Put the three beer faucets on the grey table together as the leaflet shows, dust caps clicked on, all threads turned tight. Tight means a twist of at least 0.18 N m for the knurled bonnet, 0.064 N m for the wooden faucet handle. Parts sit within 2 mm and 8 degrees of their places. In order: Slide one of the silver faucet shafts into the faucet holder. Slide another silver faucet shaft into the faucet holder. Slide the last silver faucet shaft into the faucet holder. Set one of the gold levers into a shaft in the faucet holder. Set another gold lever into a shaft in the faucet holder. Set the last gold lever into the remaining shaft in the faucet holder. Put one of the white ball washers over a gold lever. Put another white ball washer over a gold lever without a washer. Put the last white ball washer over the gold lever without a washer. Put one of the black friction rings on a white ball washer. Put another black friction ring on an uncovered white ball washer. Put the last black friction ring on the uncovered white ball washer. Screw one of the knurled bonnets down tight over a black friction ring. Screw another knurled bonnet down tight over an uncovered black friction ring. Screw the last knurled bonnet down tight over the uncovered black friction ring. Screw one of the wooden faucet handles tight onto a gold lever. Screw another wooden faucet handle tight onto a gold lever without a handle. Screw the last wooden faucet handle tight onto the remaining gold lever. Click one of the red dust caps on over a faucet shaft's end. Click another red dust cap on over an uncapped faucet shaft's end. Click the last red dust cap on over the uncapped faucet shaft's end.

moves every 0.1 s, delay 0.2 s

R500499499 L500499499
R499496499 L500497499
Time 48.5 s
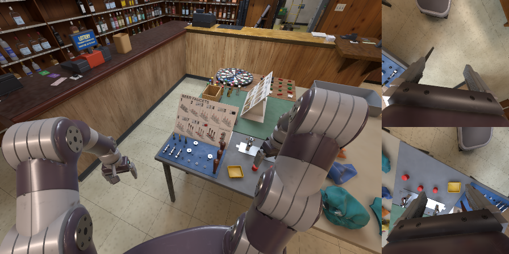C544 R585647346501600501402501478094e558544301 L424667336500600499402500478094e434555295 E487544

R499490499e500491500 L499490499e500491500
R500482498e500482501 L499482498e500483500
R500476498e500478500 L500476498e500478500
R499474499e499478498 L500474499e500477499
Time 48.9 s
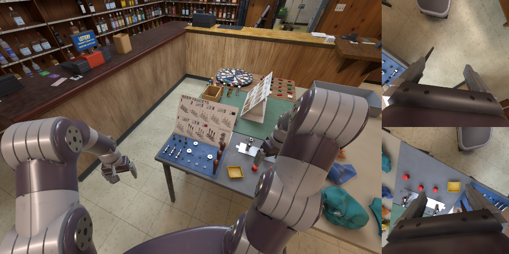C544 R584647346501600500402501478094e558545300 L424666336500600499402500478094e435555295 E487544

R499476499e499479499 L499476499e500479499
R500479499e500480500 L499479499e500480500
R500479499e500480501 L500480499e500480501
R500482499e501481502 L500484499e499482503
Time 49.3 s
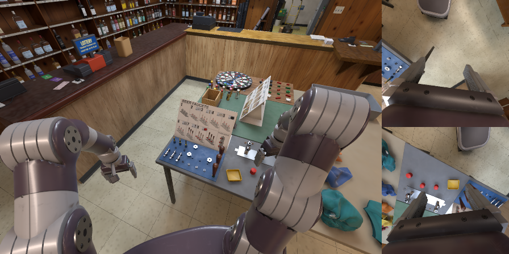C544 R584646346501600501402501478094e558544300 L424665336500600499402500478094e435555294 E487544

R499489498e502486503 L500490499e499487504
hold
hold
hold
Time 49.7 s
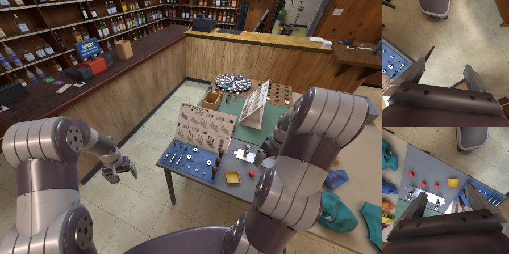C544 R584647346501600501402501478094e558544301 L424667336500600499403500478094e434555295 E487544

L499498498
hold
R500499499 B501499498
B503497492
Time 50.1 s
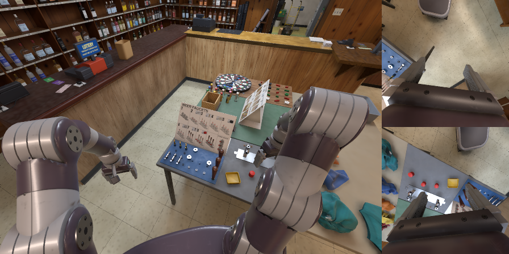C544 R584647346501600501402501478094e558544301 L424667336500600499402500478094e434554295 E487544

B507495483
B511491473
B514488465
B518485456
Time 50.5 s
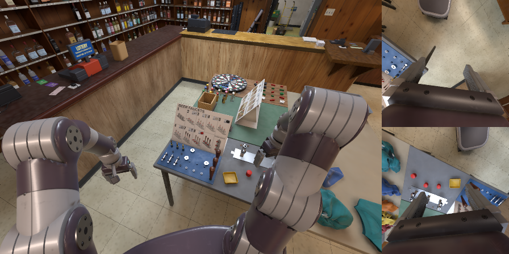C544 R585647347501600501402501478094e558544302 L424667337500600499402500478094e434555295 E487544

B521483448
B523480442
B525478436
L501499499 B527476431
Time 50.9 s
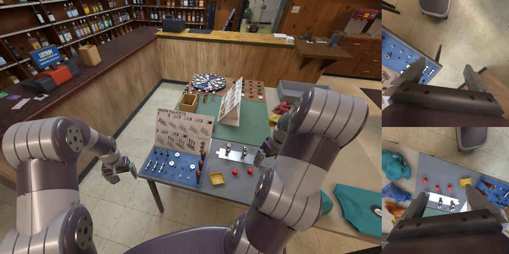C544 R585647346501600501402501478094e557544301 L424667336500600499402500478094e433555293 E487544

B529474426
B531473423
B532472420
B531472419
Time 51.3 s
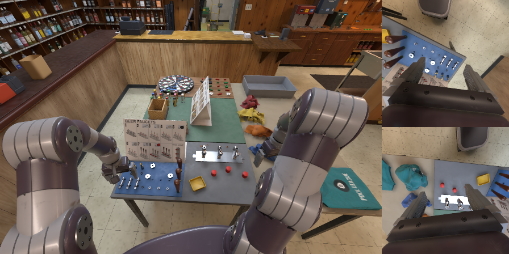C544 R585647346501600501402501478094e556544301 L424667336500600499403500478094e433555292 E487544

B531472419
B531472420
B530473423
B529475426
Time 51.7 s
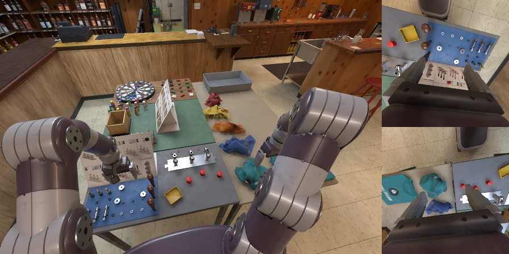C544 R585647346501600500402501478094e556544300 L424667336500600499402500478094e432554291 E487544

B528476430
B525478436
B523479441
B521482448
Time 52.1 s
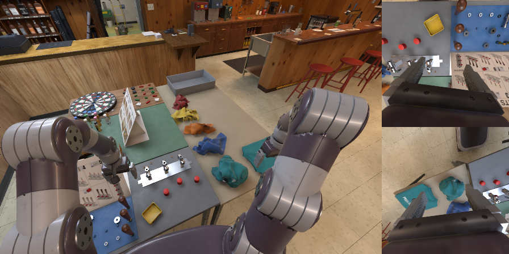C544 R585647346501600500402501478094e556544300 L424667336500600499403500478094e432554291 E487544

B518485455
B514488463
B511491473
B508494482
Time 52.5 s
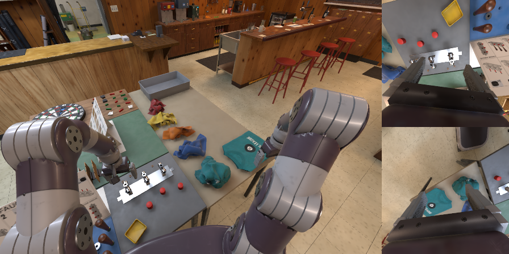C544 R584647346500600500402500478094e556544300 L424667336500600499402500478094e433554293 E487544

B504497490
hold
hold
hold
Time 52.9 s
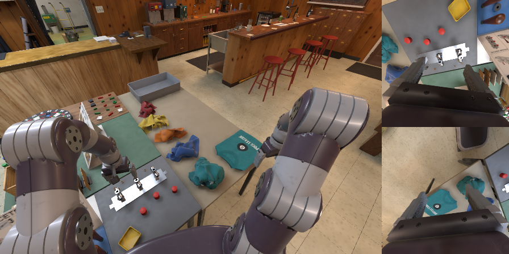C544 R584647346501600500402501478094e558544300 L423667336500600499403500478094e434554294 E487544

hold
hold
E503501
E521509
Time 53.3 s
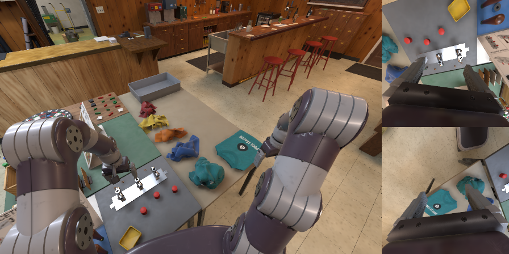C544 R585647346501600501402501478094e558544301 L424667336500600499402500478094e435555296 E487544

E552522
E585536
E608545
E613548
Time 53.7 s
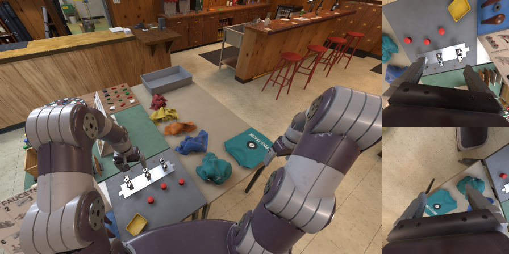C547 R598646335501600500400501490094e567543294 L438666345500600499400500490094e443553304 E494547

E598542
E567529
hold
hold
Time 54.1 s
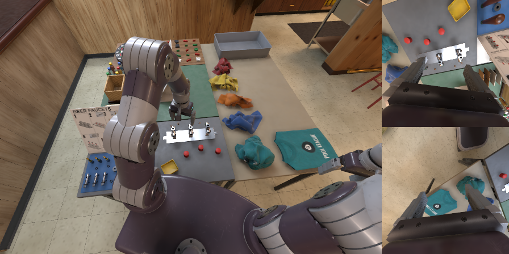C558 R635642284501600500406501535094e588539260 L495662364500600499406500535094e482550324 E520558

hold
hold
hold
hold
L489497494500499500500
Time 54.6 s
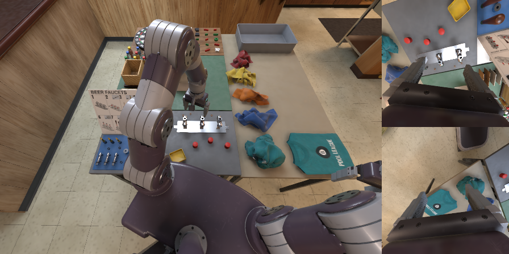C560 R639642273501600500410501543094e590539254 L506662364500600499410500543094e489549326 E525560

L478494487500497500500
L466490480500496500500
L457488476500495500500
L451487473500494500500
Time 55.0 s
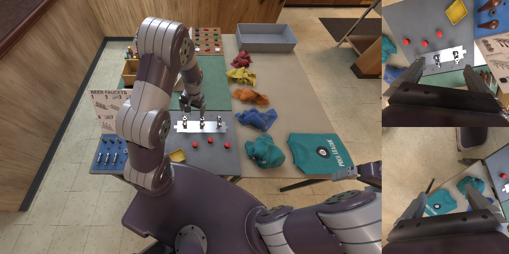C560 R639642273501600500410501543094e590539253 L500660360500600499408500540094e486547323 E525560

L448487471500494500500
L446490470500494501500
L445494470499494502500
L444497470499493501500
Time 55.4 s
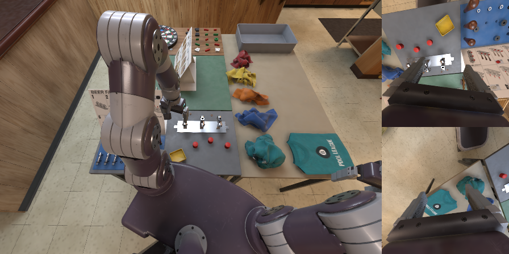C560 R639642273501600500410501543094e590539254 L479655349501600500405501532094e475540314 E525560

L443500471500493501500
L443503472500493502500
L443506472499493502500
L444508473499493502500
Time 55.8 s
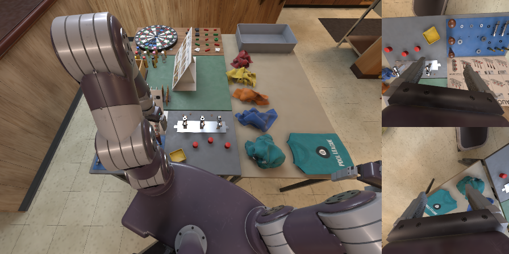C560 R639642273501600500410501543094e590539254 L456654337502600501403502522094e465536305 E525560

L444509473499493502500
L445509474499493502500
L447509474499494502500
L454508477499495502500
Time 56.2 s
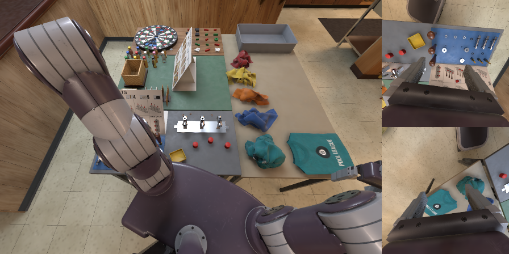C560 R639642273501600500410501543094e591539254 L432658326502600501401502512094e453538302 E525560

L462507480499495502500
L470505485499496502500
L478503489
L487502493499499501500
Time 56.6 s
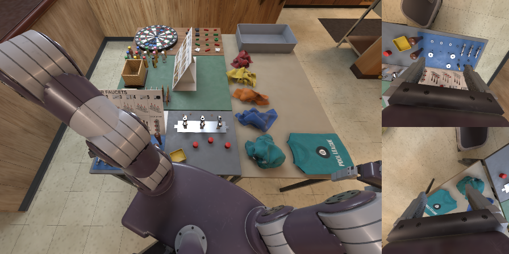C560 R639642273501600500410501543094e591539254 L414661317501600501400501504094e441541300 E525560

L493501497499499501500
L497500499
hold
hold
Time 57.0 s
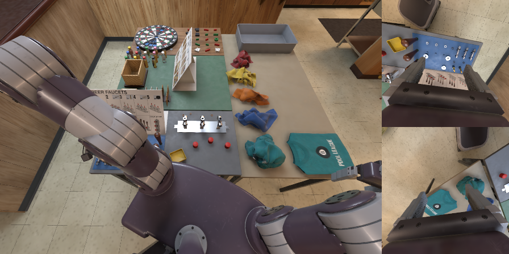C560 R639642273501600500410501543094e591539254 L409662315501600500400501502094e436543299 E525560

hold
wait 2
L496509499499500500460
L491521499498500500460
L485534498497500500460
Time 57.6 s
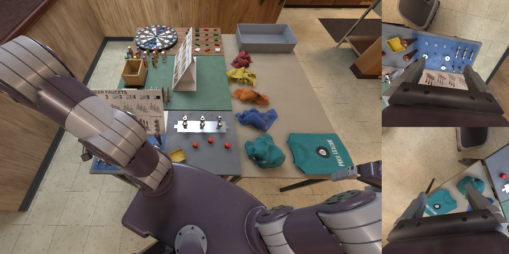C560 R639642273501600500410501543094e591539254 L409662315500600500400500502094e436543299 E525560

L480543498496499501481
L479550497495499501500
L478553497495500501500
L478553497495500501500
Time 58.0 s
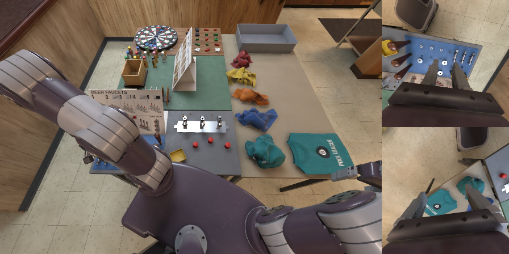C560 R639642273501600500410501543094e591539254 L403676314500600495400500502035e425554305 E525560

L479550497495500501500
L482543497496500501500
L484536497497499501500
L488528498498499502500
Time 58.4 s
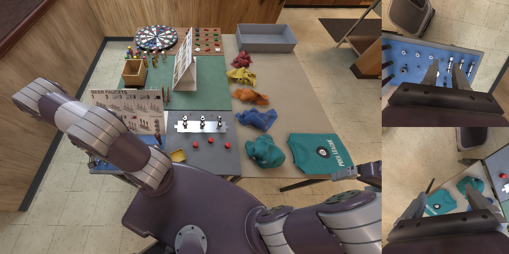C560 R639642273501600500410501543094e591539254 L394700313501599487400501502035e412576311 E525560

L491520499498500502500
L494512499
L496505499
L499502499
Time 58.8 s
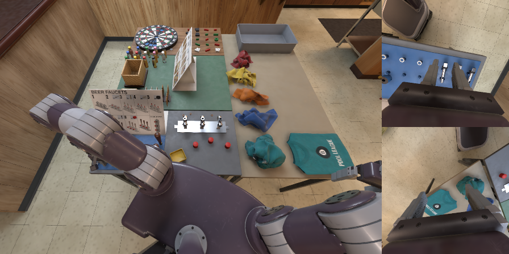C560 R639642273501600500410501543094e591539254 L389713312501599483400501501035e407590313 E525560

L500500500
hold
hold
hold
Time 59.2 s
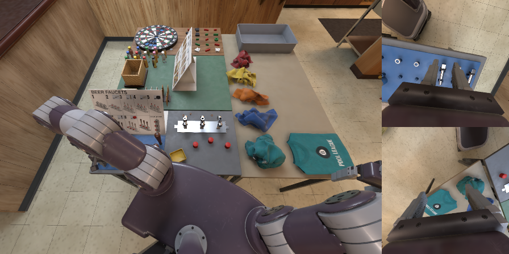C560 R639642273501600500410501543094e591539254 L388715312500599483400500501035e407592313 E525560

hold
hold
L501498499
hold
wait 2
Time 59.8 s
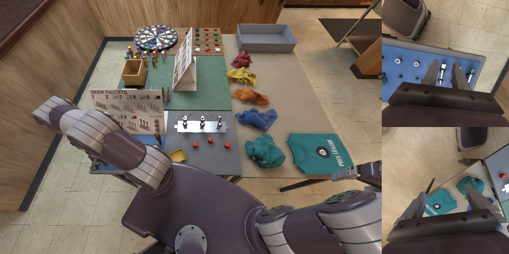C560 R639642273501600500410501543094e591539254 L388715312500599483400500501035e407592313 E525560

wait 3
L500510500500500500493
L501521501
L501526501
L501525501500501500500
L501518501
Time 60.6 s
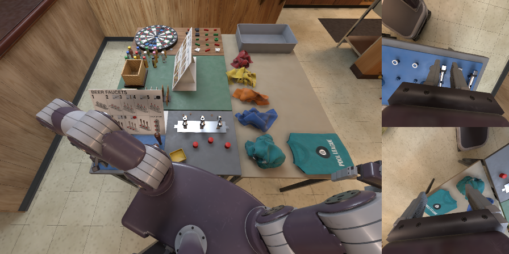C560 R639642273501600500410501543094e591539254 L387719312500598483400500501028e406596313 E525560

L501511500
hold
hold
L500499500
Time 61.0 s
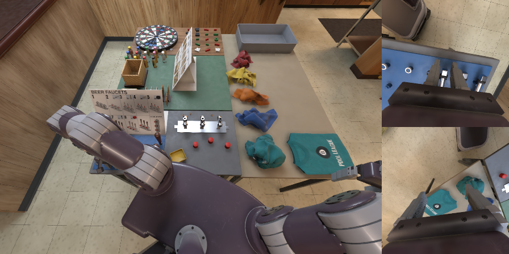C560 R639642273501600500410501543094e591539254 L388728313500598483400500502028e405604314 E525560

L500500500500500500481
hold
hold
hold
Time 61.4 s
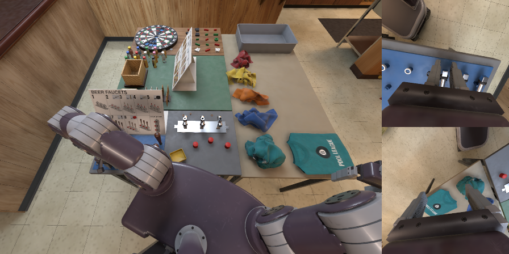C560 R639642273501600500410501543094e591539254 L388728313500598483400500502012e405605314 E525560

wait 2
L503488500
L507478501
L521473505
L536472509
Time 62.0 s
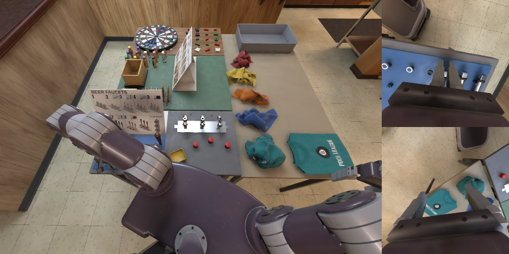C560 R639642273501600500410501543094e591539254 L389725313499599483400500502012e406603314 E525560

L546469512
L551468513
L553467513
L552468513
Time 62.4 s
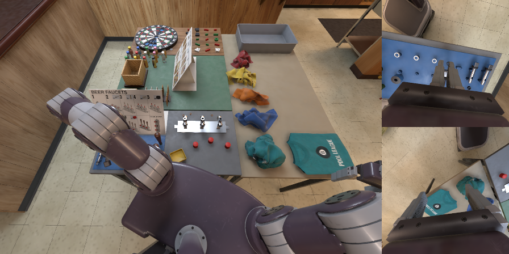C560 R639642273501600500410501543094e591539254 L404712317498598483400499502012e415590318 E525560

L553469513
L554471512
L555476513
L556481514
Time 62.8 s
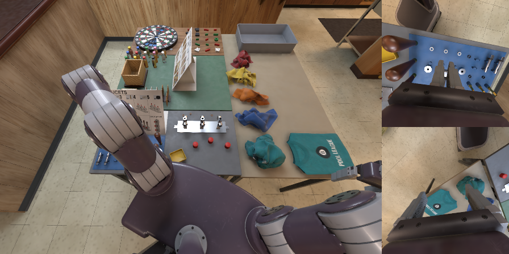C560 R639642273501600500410501543094e591539254 L426698324498598482400498502012e433575324 E525560

L559488514
L560495514
L561499515
L560501515501499497500
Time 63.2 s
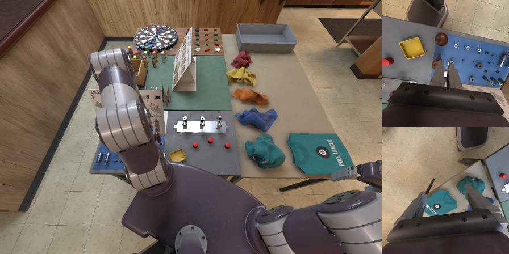C560 R639642273501600500410501543094e590539254 L450691330497598482400498502012e452566329 E525560

L559503515
L559504514
L559505515
L560505515
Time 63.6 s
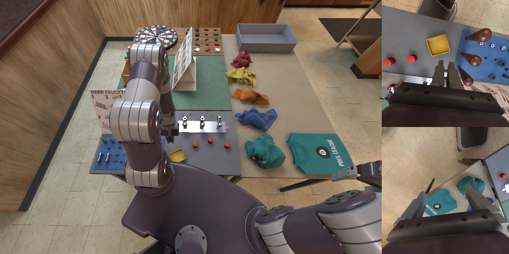C560 R639642273501600500410501543094e590539254 L476692337498598482400498501012e473566335 E525560

L560504515
L560504516500500498500
L558504515
L554503514
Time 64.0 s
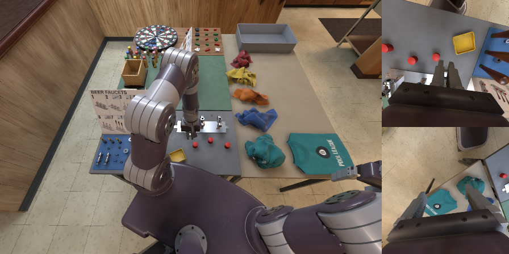C560 R639642273501600500410501543094e590539254 L502694344498598483400498501012e493570336 E525560

L547503512
L539503510
L529502508
L521501506
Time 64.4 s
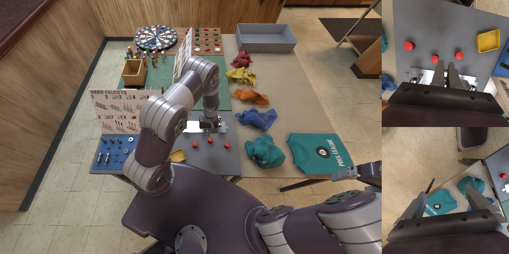C560 R639642273501600500410501543094e590539253 L524696350498598482400498501012e506576335 E525560

L512500503
L505500501
hold
L499499500
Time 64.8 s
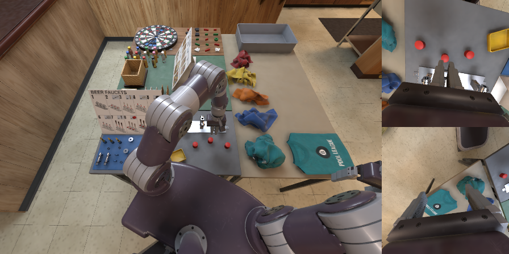C560 R639642273501600500410501543094e590539253 L532697352499598483400499501012e511580334 E525560

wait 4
L498499499
L497499499
hold
hold
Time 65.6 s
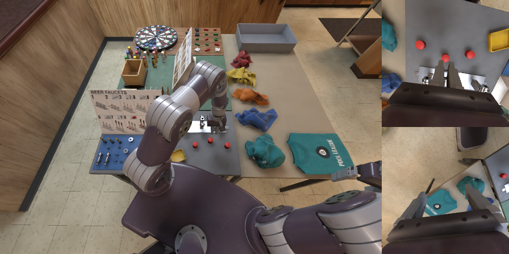C560 R639642273501600500410501543094e590539253 L532697352499598483400499501012e511580334 E525560

hold
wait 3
L505508496
L512517493
L518523491500500499500
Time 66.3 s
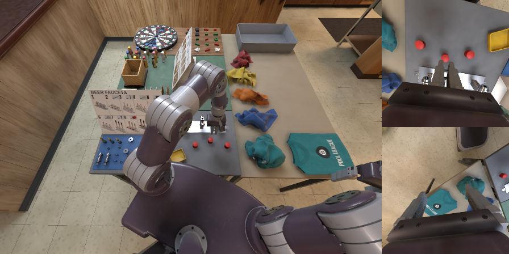C560 R639642273501600500410501543094e590539253 L532697352499598483400499501012e511580334 E525560

L521525490
L519524491
L515519493
L509511498
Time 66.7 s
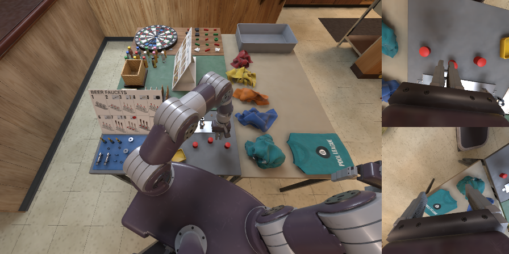C560 R639642273501600500410501543094e590539253 L540708348499598482400499502012e517589334 E525560

L503505502
hold
L499500501
hold
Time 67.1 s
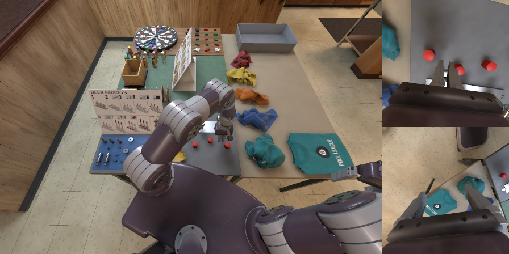C560 R639642273501600500410501543094e590538253 L544713348500598482400500501012e520595333 E525560

hold
hold
L498498501
L498498503
L499498505
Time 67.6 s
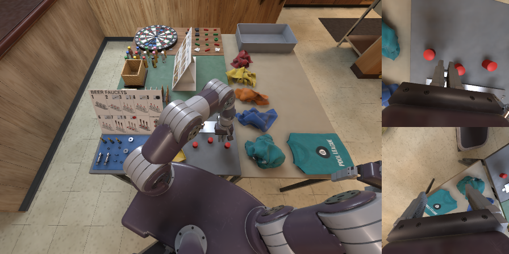C560 R639642273501600500410501543094e590539253 L544713348500598482400500501012e520596333 E525560

L499499506
L499499505
L498499504
L499499507
